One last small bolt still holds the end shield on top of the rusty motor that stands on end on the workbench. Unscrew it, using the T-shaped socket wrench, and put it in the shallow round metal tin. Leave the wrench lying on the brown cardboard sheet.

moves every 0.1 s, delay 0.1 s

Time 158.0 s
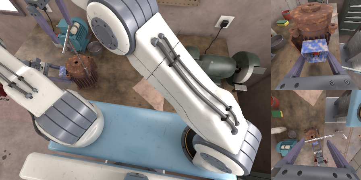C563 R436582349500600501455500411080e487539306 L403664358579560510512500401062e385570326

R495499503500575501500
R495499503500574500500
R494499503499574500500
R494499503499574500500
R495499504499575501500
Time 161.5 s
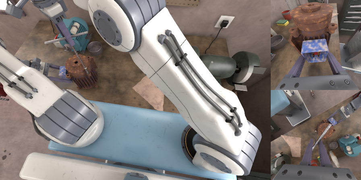C563 R436593350500600500410500543018e489535305 L403664358579560510512500401062e385570326

R496500501500426500500
R496500501501426500500
R496500501501426500500
R496500501500426499500
R496500502500426499500
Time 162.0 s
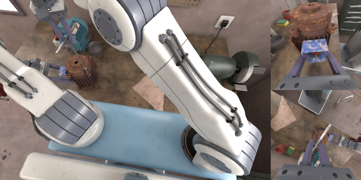C563 R436593349499600501409500458018e490535304 L403664358579560510512500401062e385570326

R496500502500426499500
R496500502500427500500
R496500502501427500500
R496500502501426500500
R496500502501426500500
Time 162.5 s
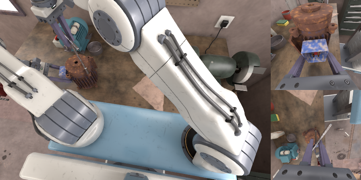C563 R436593349499600500484500401018e489535305 L403664358579560510512500401062e385570326

R496500502501426500500
R496500502501426500500
R496500502501426500500
R496500502501426500500
R496500502500426500500
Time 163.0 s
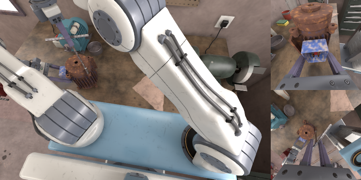C563 R436593349500600501579500439018e489535304 L403664358579560510512500401062e385570326

R496500502500426500500
R496500502500426500500
R496500502500426500500
R496500502500428500500
R496500502500436500500
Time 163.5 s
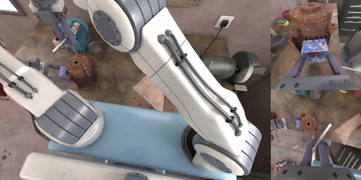C563 R436593349500600501598500522018e489535304 L403664358579560510512500401062e385570326

R496500502500447500500
R496500502500465500500
R496500502500480500500
hold
hold
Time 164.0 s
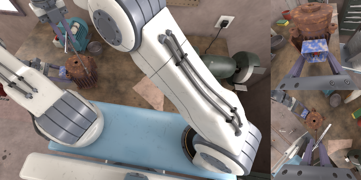C563 R436593349499600501578500562018e489535304 L403664358579560510512500401062e385570326

hold
hold
R496500502500497500540
R496500502500497500540
R496500502500497500540
R496499502500498499533
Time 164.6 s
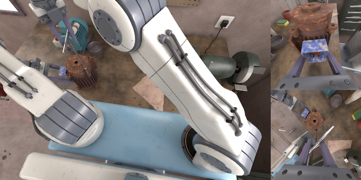C563 R436593349499600501577500564058e489535304 L403664358579560510512500401062e385570326

hold
hold
R497500502500500500500
hold
R496493502500503500500
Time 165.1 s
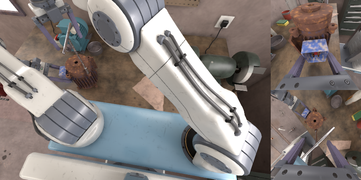C563 R436593349500600501576500565080e489535304 L403664358579560510512500401062e385570326

R496480503500507500500
R495471503500516500500
R495469503500526500500
R495475503500539500500
R495484503500553501500
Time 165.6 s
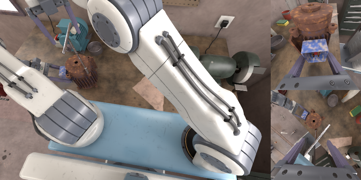C563 R436584349500600501590500543080e488538305 L403664358579560510512500401062e385570326

R495492503499564501500
R495497503499571501500
R495498503499574500500
R495499503499574500500
R495499503499574500500
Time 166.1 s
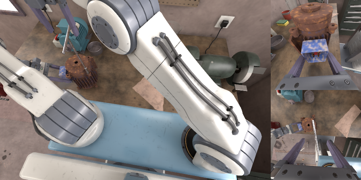C563 R436582349499600501588501452080e488538306 L403664358579560510512500401062e385570326

R495499503499574500500
R495499503499575500500
R495499503499575500500
R495499503500575500500
R494499503500574500500
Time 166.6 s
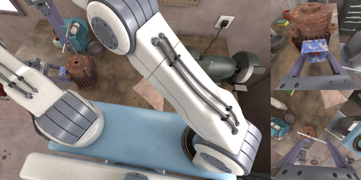C563 R436582349499600501515501401080e488539306 L403664358579560510512500401062e385570326

R494498503500574500500
R495499504499574501500
R495499504499575501500
R495499504499575501500
R495499503499575500500
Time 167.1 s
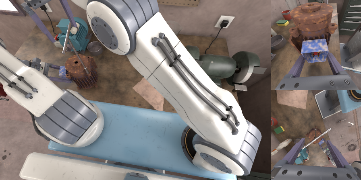C563 R436582349499600501423500437080e488538306 L403664358579560510512500401062e385570326

R495499503499575500500
R495498503499574500500
R494498503500574500500
R494498503500574501500
R494499503500575501500
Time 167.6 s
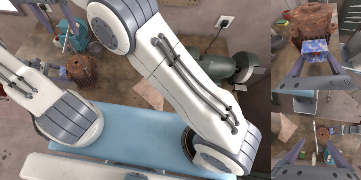C563 R436582349500600501406499534080e487539306 L403664358579560510512500401062e385570326

R495499503499575501500
R495499503499575501500
R495499504499574500500
R495498503499574500500
R495500503499569500500
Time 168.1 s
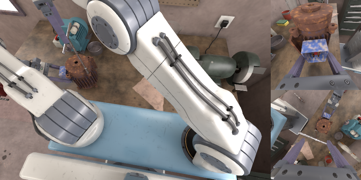C563 R436582349499600501481499598080e488539306 L403664358579560510512500401062e385570326

R495502503500559500500
R495511503500543500500
R495523503500526500500
R496530502
R497528502
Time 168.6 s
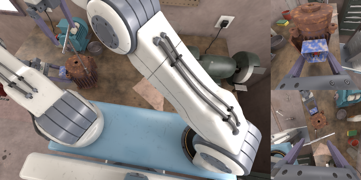C563 R436587349500600501546499589080e489536305 L403664358579560510512500401062e385570326

R497520502500501500460
R497511502500500500460
R497505502500500500460
R496502502500500500460
R496501502500500500460
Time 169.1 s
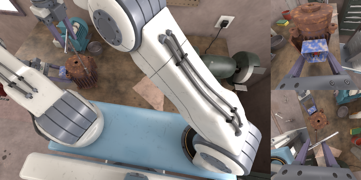C563 R436593349499600501548500588032e490535304 L403664358579560510512500401062e385570326

hold
R496500501500491499500
R496500501500479499500
R496500502500463499500
R496500502500448500500
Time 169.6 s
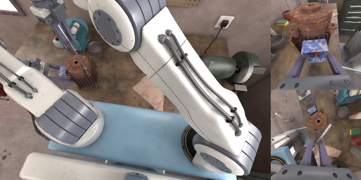C563 R436593349500600501540499592018e489535304 L403664358579560510512500401062e385570326

R496500502500437500500
R496500502500430500500
R496500502500427499500
R496500502500426499500
R496500502500426500500
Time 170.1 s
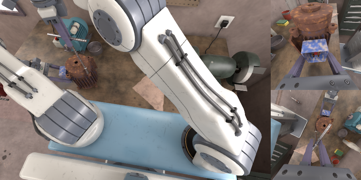C563 R436593349500600501458499591018e489535304 L403664358579560510512500401062e385570326

R496500502500426500500
R496500502500426500500
R496500501500426500500
R496500501500426499500
R496500501500426499500
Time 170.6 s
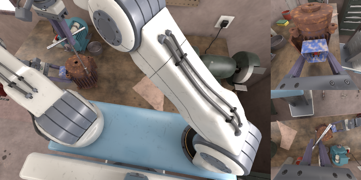C563 R436593349500600500400500506018e489535304 L403664358579560510512500401062e385570326

R496500502500426500500
R496500502500427500500
R496500502500427500500
R496500502501426500500
R496500502501426499500
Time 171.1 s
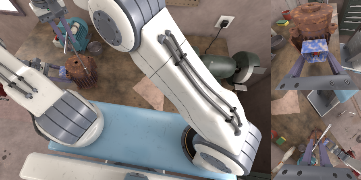C563 R436593349499600500432500427018e489536305 L403664358579560510512500401062e385570326

R496500502501426499500
R496500502501426500500
R496500502501426500500
R496500502500426500500
R496500502501426500500
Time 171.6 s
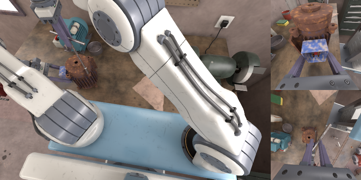C563 R436593349500600500532500405018e489536304 L403664358579560510512500401062e385570326

R496500502500426500500
R496500502500426500500
R496500502500426500500
R496500502500426500500
R496500502500426500500
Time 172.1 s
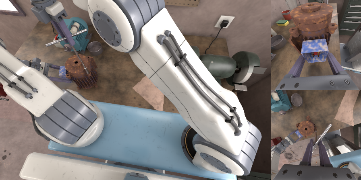C563 R436593349500600500593500464018e489536304 L403664358579560510512500401062e385570326

R496500502500426500500
R496500502500432500500
R496500502500441500500
R496500502500456500500
R496500502500473500500
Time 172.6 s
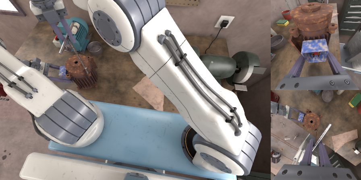C563 R436593349500600501586500550018e489535304 L403664358579560510512500401062e385570326

hold
R496500502500493500500
hold
hold
R496500502500497500540
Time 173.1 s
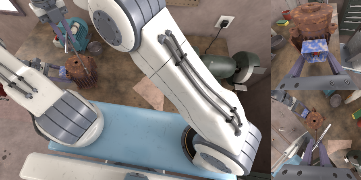C563 R436593349500600500578500563018e489535304 L403664358579560510512500401062e385570326

R496500502500497500540
R496499502500497500540
R496499502500499500530
hold
hold
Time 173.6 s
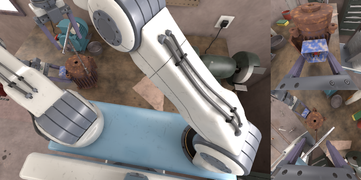C563 R436593349499600500577500564080e489535304 L403664358579560510512500401062e385570326

R497498502
R496487502500504500500
R496475503500510500500
R495469503500521500500
R495471503500532500500
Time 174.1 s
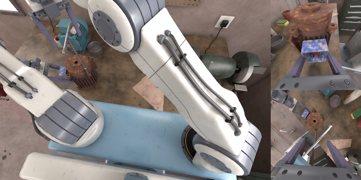C563 R436587349499600501582500557080e489536305 L403664358579560510512500401062e385570326

R495480503500547500500
R495489503499560500500
R495495503499568500500
R495498503499572500500
R495498503499574500500
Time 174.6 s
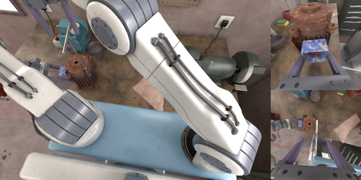C563 R436582349499600501598501481080e487539306 L403664358579560510512500401062e385570326

R495498503499574500500
R495499503500575500500
R495499503500575500500
R495499503500575500500
R495498503499574501500
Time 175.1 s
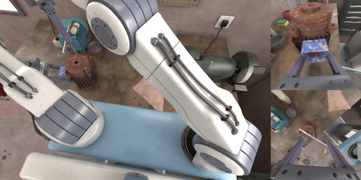C563 R436582349500600501524501403080e488539306 L403664358579560510512500401062e385570326

R495499504499574501500
R495499504499574501500
R494499503499575500500
R494499503499575500500
R495499503499575500500
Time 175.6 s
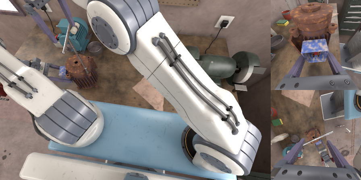C563 R436582349499600501437500422080e488539306 L403664358579560510512500401062e385570326

R495499503499574500500
R495498503500574500500
R495498503500574500500
R494499503500575501500
R495499504499575501500
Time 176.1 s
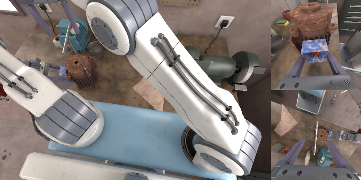C563 R436582349500600501401499514080e488539306 L403664358579560510512500401062e385570326

R495499504499575501500
R495499504499574501500
R495499503499574500500
R495498503499574500500
R494498503499575500500
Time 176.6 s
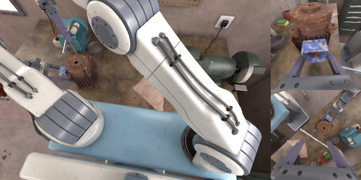C563 R436582349499600501461499592080e488539306 L403664358579560510512500401062e385570326

R494499503500573500500
R494501503500564500500
R495506503500552500500
R496517503500534500500
R496528503
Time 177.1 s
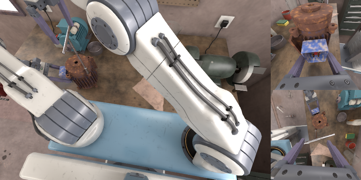C563 R436585349500600501544499590080e488538305 L403664358579560510512500401062e385570326

R497530502
R497525502500502500460
R497515501500501500460
R496507502500500500460
R496503502500500500460
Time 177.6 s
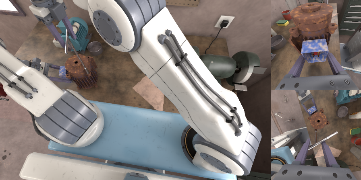C563 R436593349500600501548499588031e489535304 L403664358579560510512500401062e385570326

R496502502
hold
R496502502499496500500
R496502502499485500500
R496501502500472499500
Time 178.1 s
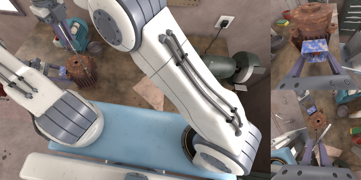C563 R436593350499600500544500590018e490535304 L403664358579560510512500401062e385570326

R496501501500454499500
R496501501500441499500
R496501501500432499500
R496501502500428499500
R496501502500426499500
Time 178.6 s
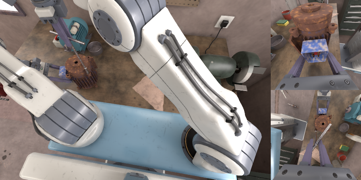C563 R436593350500600501477499597018e489535304 L403664358579560510512500401062e385570326

R496501502500425500500
R496501501500425500500
R496501501500425499500
R495501501500425499500
R496501501500425499500
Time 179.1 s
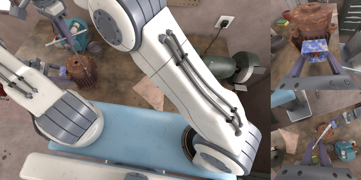C563 R436593350500600501406499535018e489535304 L403664358579560510512500401062e385570326

R496501501500425499500
R496501502500425499500
R496501502500425499500
R496501502500426499500
R496501502501426500500
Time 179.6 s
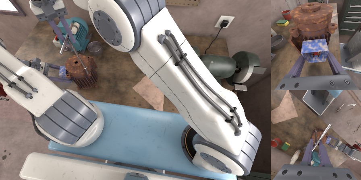C563 R436593350500600500419500442018e489536305 L403664358579560510512500401062e385570326

R496501502501425500500
R496501502501425500500
R496501502501425499500
R496501502501425499500
R496501501501425499500
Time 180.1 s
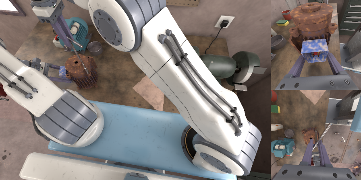C563 R436593350500600500503500400018e489535305 L403664358579560510512500401062e385570326

R496501501500425500500
R496501502500426500500
R496501502500426500500
R496501502500426499500
R495501502500425499500
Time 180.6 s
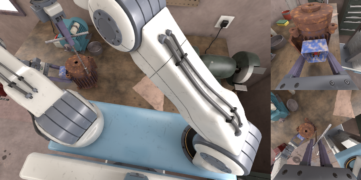C563 R436593350500600500589500454018e489535304 L403664358579560510512500401062e385570326

R496501501500425500500
R496501501500425500500
R496501501500427500500
R496501502500435500500
R496501502500446500500
